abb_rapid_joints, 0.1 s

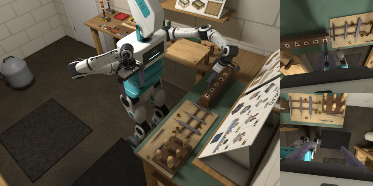R joints -5 117 44 115 133 -108 44, 290 -325 346, 0 0 -100, 1 -100 0, 128. L joints 107 13 -98 49 -62 112 44, 514 125 235, -32 -3 -95, 8 -100 1, 14. Torso joints 383. Base. Camera 992 -843 1182, -55 44 -71, 70 71 -10
T_ROB_R: MoveAbsJ [-4.8,117.4,43.6,115.0,132.8,-107.7,43.7], vmax, fine, tool0;
T_ROB_R: g_MoveTo 128.0;
T_ROB_L: MoveAbsJ [106.8,12.9,-97.5,48.7,-62.0,111.7,44.0], vmax, fine, tool0;
T_ROB_L: g_MoveTo 14.2;
Set_torso [382.7];
Set_base [0.0,0.0,0.0];

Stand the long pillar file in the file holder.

T_ROB_R: MoveAbsJ [-4.8,117.4,43.6,115.1,132.9,-107.7,43.7], vmax, fine, tool0;
T_ROB_L: MoveAbsJ [107.3,12.4,-99.7,47.7,-60.0,111.8,43.1], vmax, fine, tool0;
T_ROB_L: g_MoveTo 0.0;
